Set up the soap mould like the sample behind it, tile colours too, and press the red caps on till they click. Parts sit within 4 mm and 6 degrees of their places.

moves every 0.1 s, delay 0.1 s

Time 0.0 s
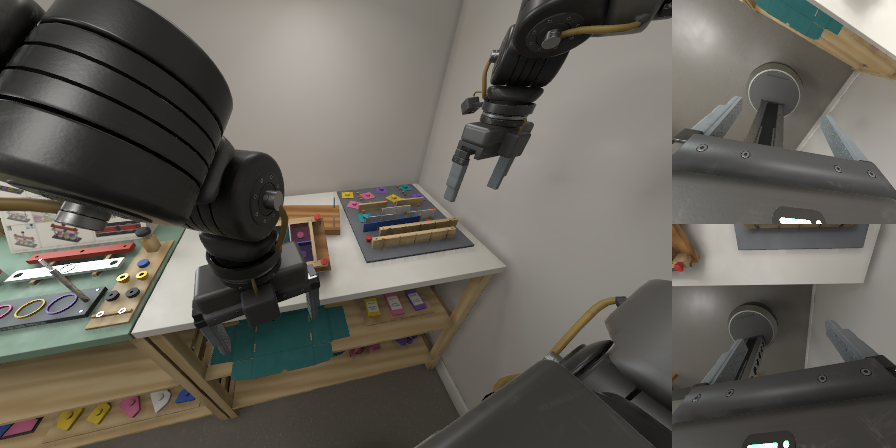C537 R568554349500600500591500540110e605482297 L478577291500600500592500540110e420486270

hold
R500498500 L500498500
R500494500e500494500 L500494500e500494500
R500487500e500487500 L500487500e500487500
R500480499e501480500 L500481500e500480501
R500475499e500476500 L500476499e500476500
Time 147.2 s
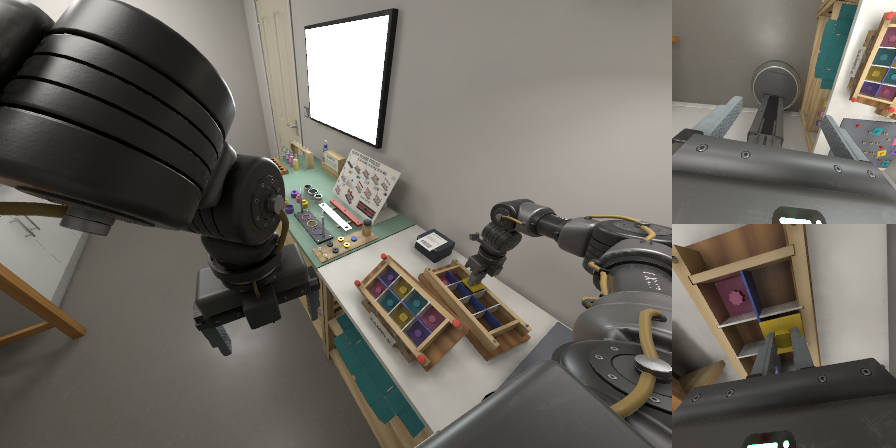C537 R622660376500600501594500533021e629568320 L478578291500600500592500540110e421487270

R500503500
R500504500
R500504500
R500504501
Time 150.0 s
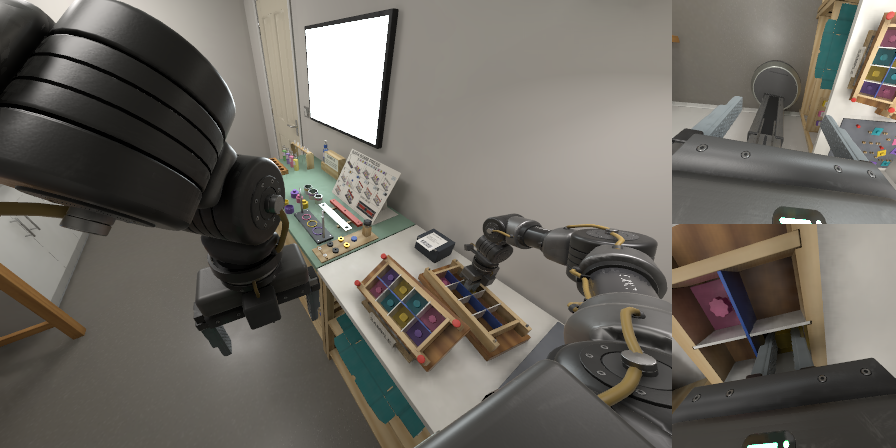C537 R621672377500600500594500533021e625574323 L478578291500600500592500540110e420487270

hold
hold
R500500500500500500510
R500500500500500500503
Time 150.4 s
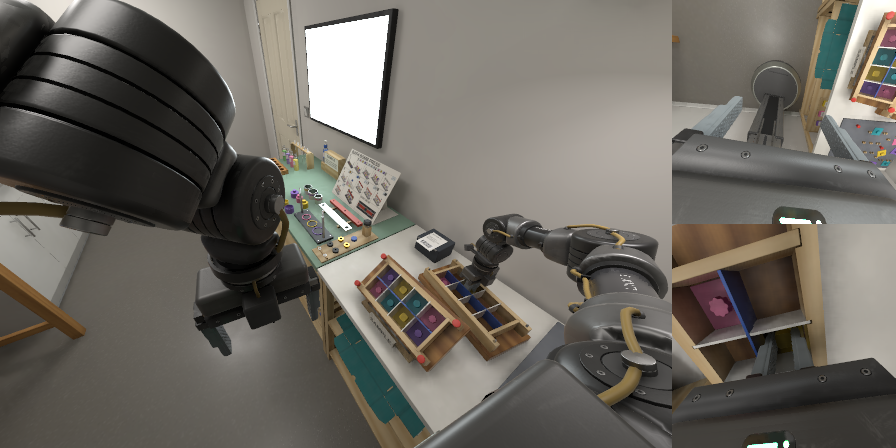C537 R622672377500600500594500533021e626574323 L478578291500600500592500540110e420487270

R500498500
R500491500
R500482500
R500473500
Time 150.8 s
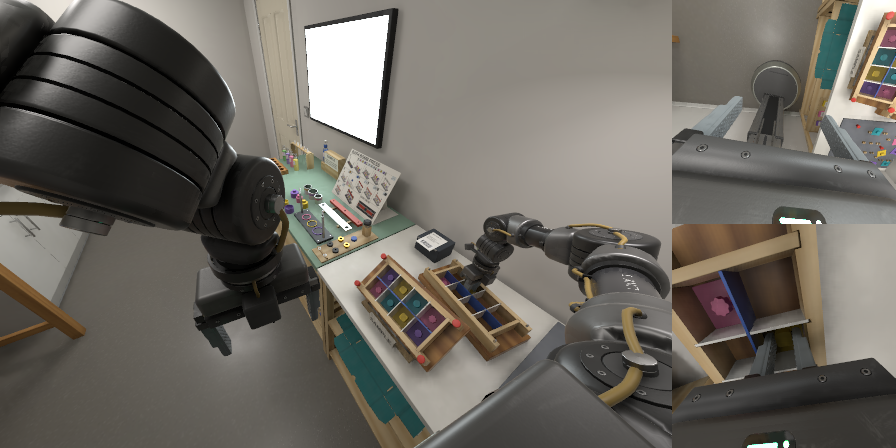C537 R621669376500600500594500533024e626573322 L478578291500600500592500540110e420487270

R501468496
R504468484500499500500
R509473469500498500514
R514483456499497500500
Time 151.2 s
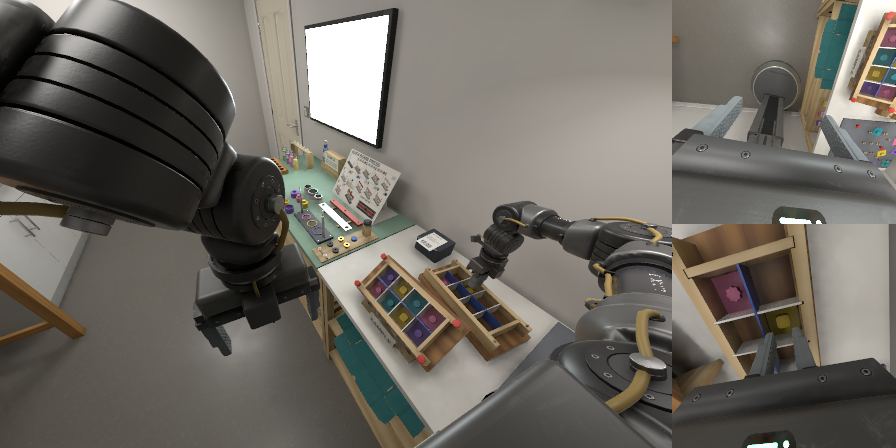C537 R624657369500600501594499535024e633566316 L478578291500600500592500540110e421487270

R516491448499496500500
R517498445499496501500
R516501444500496501500
R516503445500497501500
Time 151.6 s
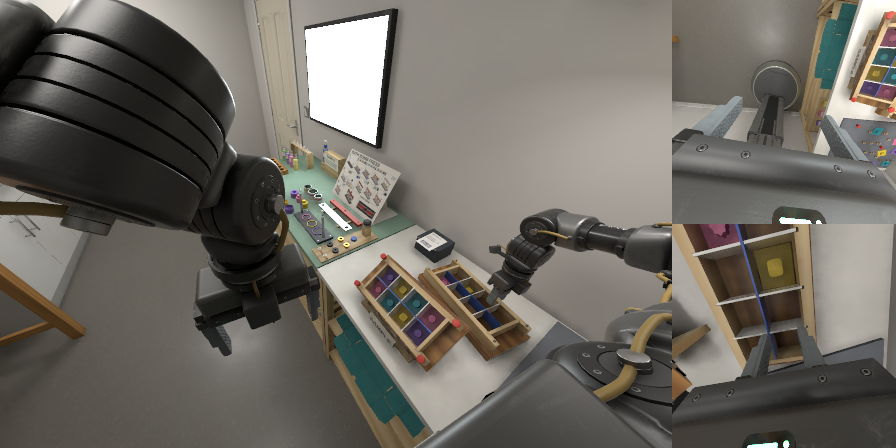C537 R630656349500600500592500540038e643556301 L478578291500600500592500540110e420487270

R516505445500497500500
R516507445500497500500e511477467
R516510446500496500500e509480469
R516512447500496501500
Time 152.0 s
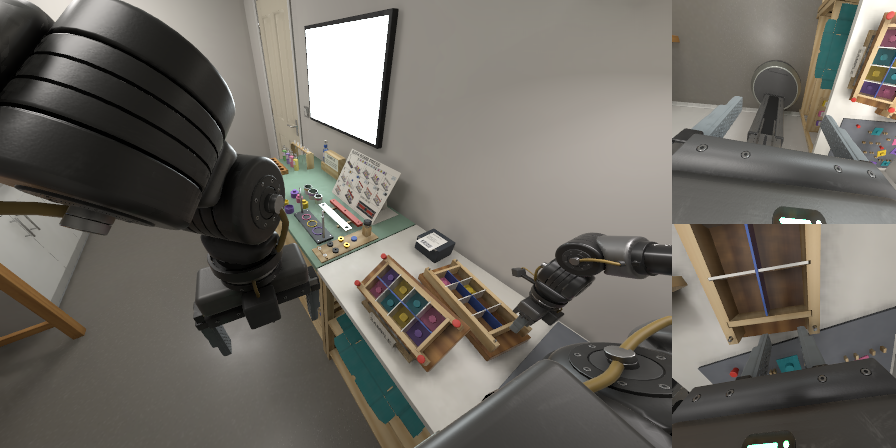C537 R636659328500600501590499544038e648546288 L478577291500600500592500540110e420487270

R516513447499496500500
R516516448499497500500
R514518452500497500500
R512520463500497500500
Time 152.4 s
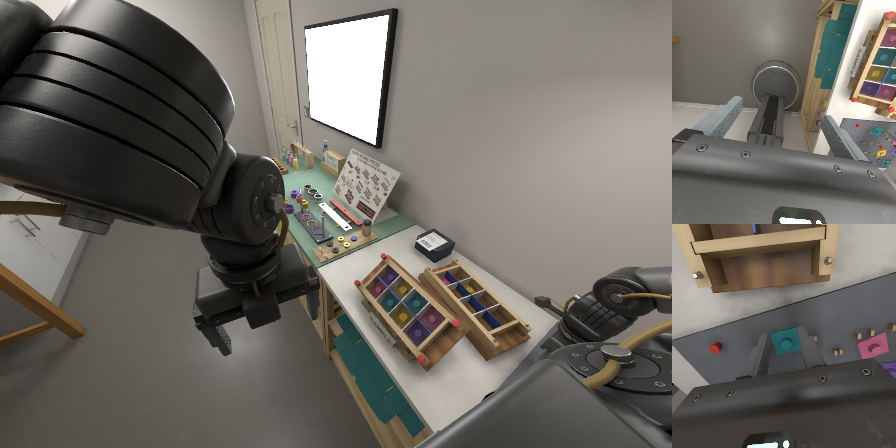C537 R642666309500600500588500548038e649541281 L478578291500600500592500540110e420487270

R508520475
R504517488
R501512496
R500506500
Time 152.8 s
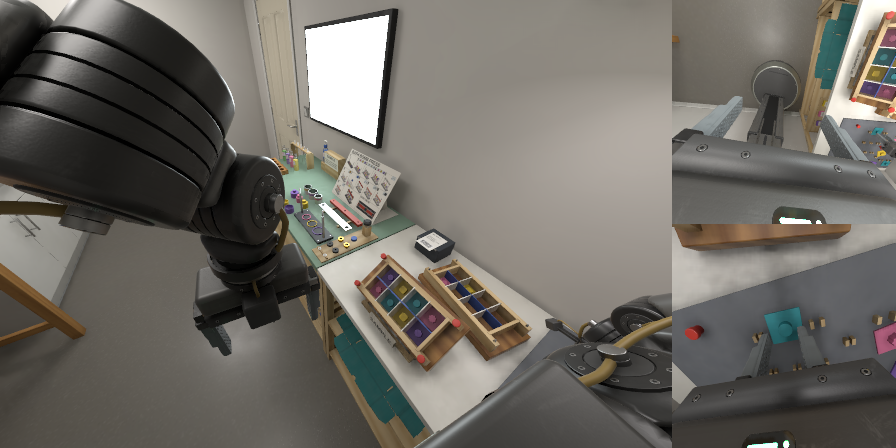C537 R643671304500600500587500549038e649543282 L478578291500600500592500540110e420487270

hold
hold
R500500499
R500505501
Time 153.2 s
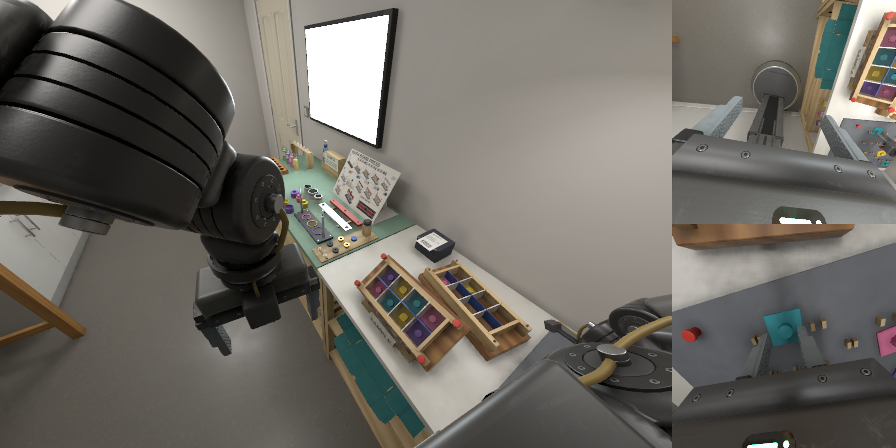C537 R644672304500600500587500549038e649544283 L478578291500600500592500540110e420487270

R501511502
R501514502
R501513501
R500509499
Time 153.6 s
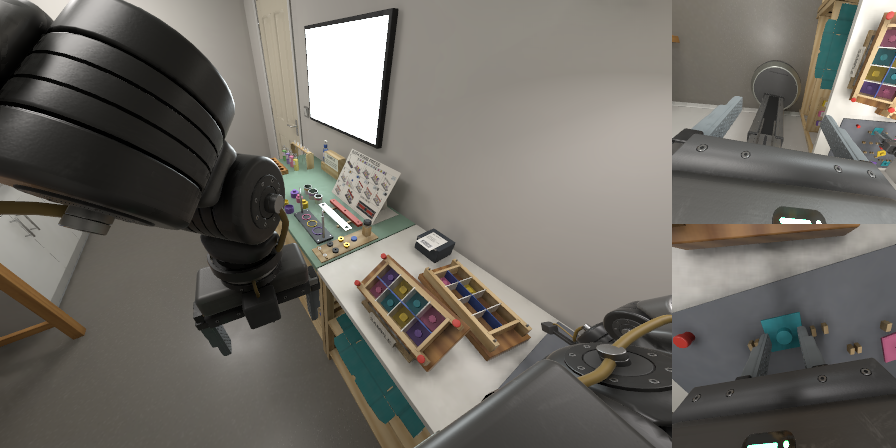C537 R644677305500600500587500549038e648547286 L478578291500600500592500540110e420487270

hold
hold
R500500500500500500462
hold
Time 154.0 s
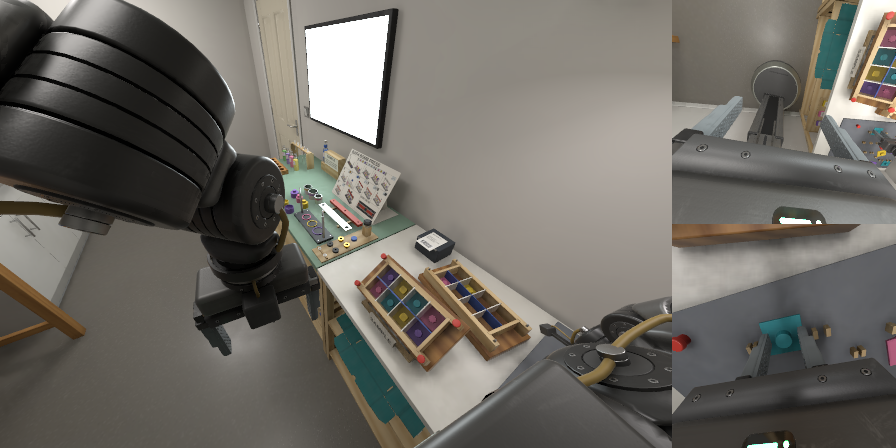C537 R644677305500600500587500549035e648548287 L478578291500600500592500540110e421487270

hold
hold
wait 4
R500494500
R499487501
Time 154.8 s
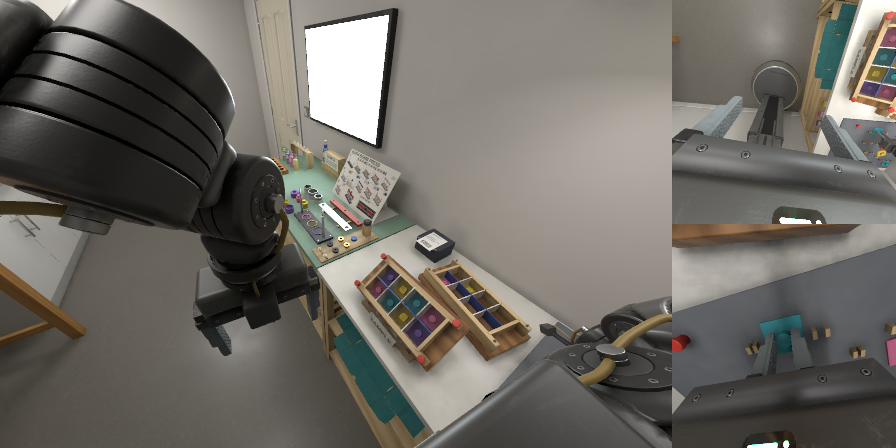C537 R644677305500600500587500549020e648547286 L478578291500600500592500540110e420487270

R494476509500501500500e503487485
R488468519500502500500
R482465532500503500500
R478467540500503500500
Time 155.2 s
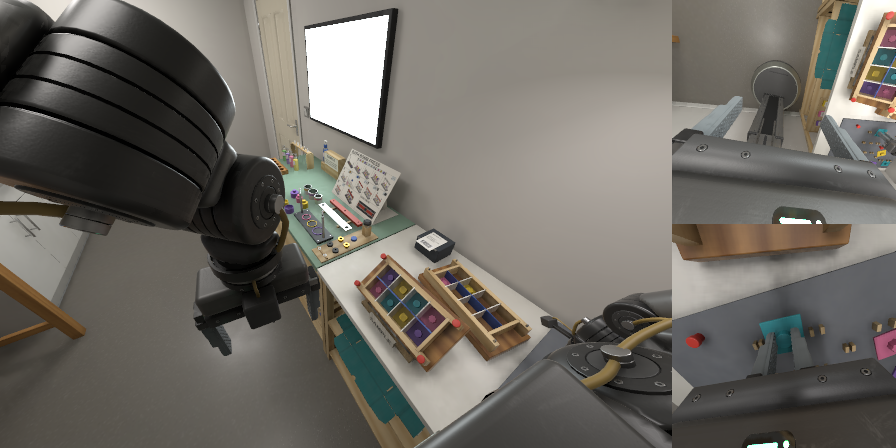C537 R641668310500600500588500547020e649543282 L478578291500600500592500540110e420487270

R475471546500503500500
R473473549500503500500
R473477549500504500500
R472481550500504500500
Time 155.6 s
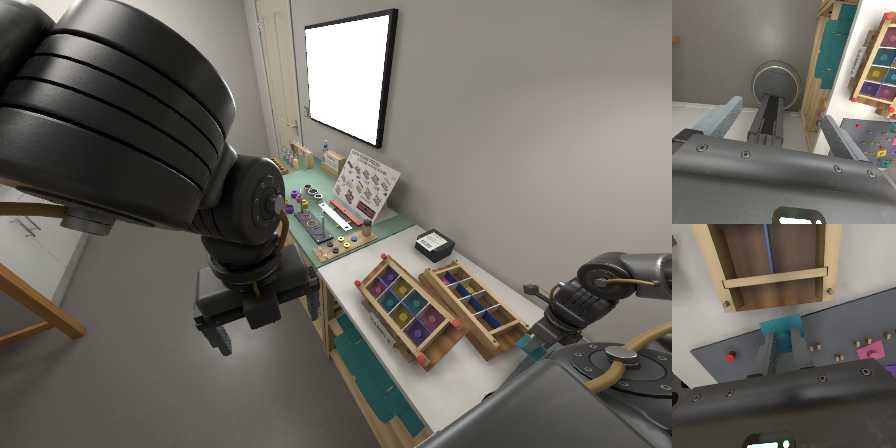C537 R632657327500600500590500543020e648545287 L478578291500600500592500540110e420487270

R472486551500503500500
R471490553500503500500
R471496553500503500500
R470501554500504500500
